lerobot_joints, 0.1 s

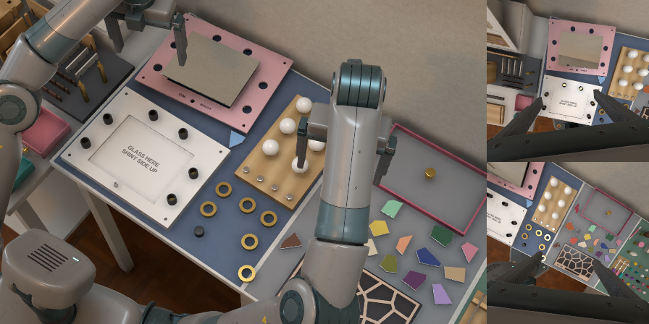R joints 1 146 20 73 145 -115 7, 394 -456 1105, 0 0 -100, 0 -100 0, 128. L joints 138 -6 -113 34 140 -115 42, 599 -20 1048, 0 0 -100, 0 -100 0, 128. Torso joints 321. Base. Camera -208 -454 2226, 45 13 -88, 26 -97 -2
{"right_j1.pos": 0.5, "right_j2.pos": 146.0, "right_j3.pos": 19.8, "right_j4.pos": 73.2, "right_j5.pos": 144.6, "right_j6.pos": -115.2, "right_j7.pos": 6.8, "right_grip.pos": 100, "left_j1.pos": 138.2, "left_j2.pos": -6.4, "left_j3.pos": -113.3, "left_j4.pos": 33.9, "left_j5.pos": 140.1, "left_j6.pos": -115.0, "left_j7.pos": 41.7, "left_grip.pos": 100, "t1.pos": 321.1, "forward.pos": 0.0, "left.pos": 0.0, "turn_left.pos": 0.0}

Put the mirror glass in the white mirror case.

{"right_j1.pos": 0.4, "right_j2.pos": 146.0, "right_j3.pos": 19.8, "right_j4.pos": 73.2, "right_j5.pos": 144.6, "right_j6.pos": -115.2, "right_j7.pos": 6.8, "right_grip.pos": 100, "left_j1.pos": 138.2, "left_j2.pos": -6.5, "left_j3.pos": -113.3, "left_j4.pos": 33.7, "left_j5.pos": 140.1, "left_j6.pos": -115.1, "left_j7.pos": 41.6, "left_grip.pos": 100, "t1.pos": 321.1, "forward.pos": 0.0, "left.pos": 0.0, "turn_left.pos": 0.0}
